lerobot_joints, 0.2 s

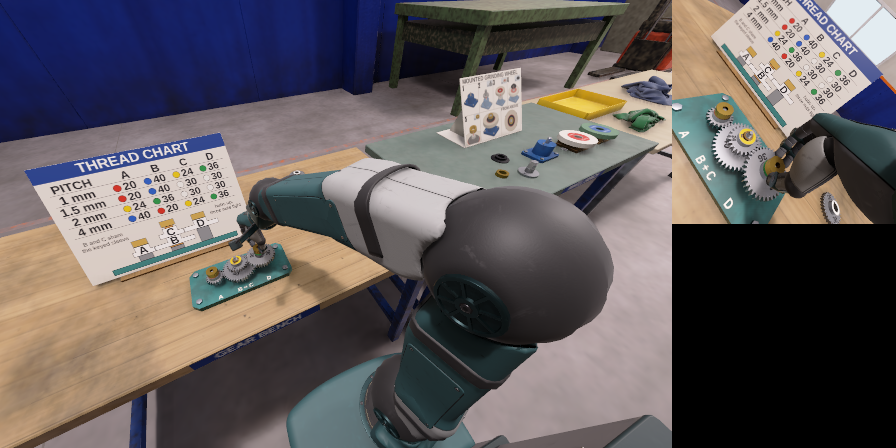R joints -20 -5 124 24 0, 475 169 967, 0 0 -100, 94 35 0, 19, tips 14 27 124, 21 63 124, 5 59 126. Torso joints 491. Base. Camera 15 141 1447, 66 -27 -70, -38 -93 0
{"j1.pos": -20.3, "j2.pos": -5.0, "j3.pos": 124.1, "j4.pos": 24.2, "j5.pos": -0.1, "grip.pos": 20, "thumb_x.pos": 14.3, "thumb_y.pos": 26.7, "thumb_z.pos": 124.1, "index_x.pos": 20.9, "index_y.pos": 63.3, "index_z.pos": 124.4, "middle_x.pos": 4.7, "middle_y.pos": 58.5, "middle_z.pos": 125.5, "t1.pos": 490.9, "forward.pos": 0.0, "left.pos": 0.0, "turn_left.pos": 0.0}

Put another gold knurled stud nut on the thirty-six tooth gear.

{"j1.pos": -20.3, "j2.pos": -4.5, "j3.pos": 124.4, "j4.pos": 23.3, "j5.pos": -0.1, "grip.pos": 4, "thumb_x.pos": 15.1, "thumb_y.pos": 41.4, "thumb_z.pos": 120.3, "index_x.pos": 21.1, "index_y.pos": 57.5, "index_z.pos": 122.3, "middle_x.pos": 5.0, "middle_y.pos": 50.5, "middle_z.pos": 121.9, "t1.pos": 490.7, "forward.pos": 0.0, "left.pos": 0.0, "turn_left.pos": 0.0}
